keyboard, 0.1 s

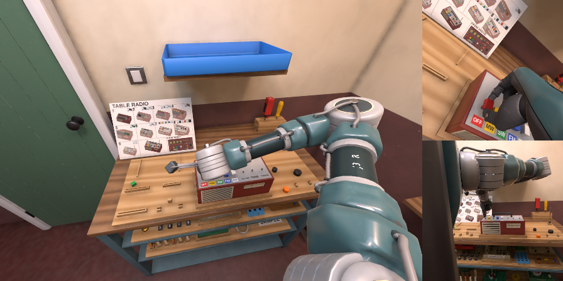R -31 469 368, -2 100 7, -15 -7 99, 7, tips 15 31 124, 16 61 125, 7 45 63, -10 43 56, -22 42 51. Base. Head -31 40. Camera 635, 0 64 77, 100 0 0

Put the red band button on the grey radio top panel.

> f1 x7
